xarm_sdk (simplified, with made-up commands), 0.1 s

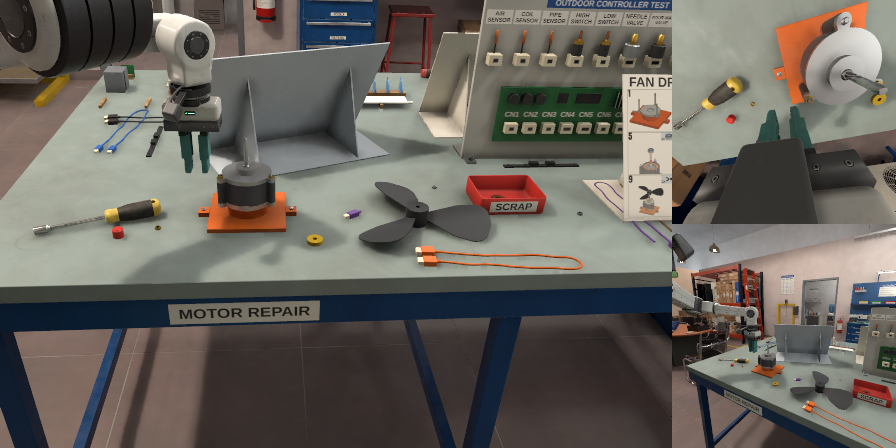R 758 50 1006, 0 0 -100, 16 -99 0, 19. Base. Camera -211 -298 1479, 86 8 -51, 11 -99 4
arm.set_servo_cartesian([757.7, 50.2, 1006.0, 179.9, 0.2, 9.1])
arm.set_gripper_position(173)
base.move(0.0, 0.0, 0.0)

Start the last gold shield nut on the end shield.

arm.set_servo_cartesian([751.1, 65.6, 994.4, 179.8, 0.2, 17.9])
base.move(-0.1, 0.0, 0.0)
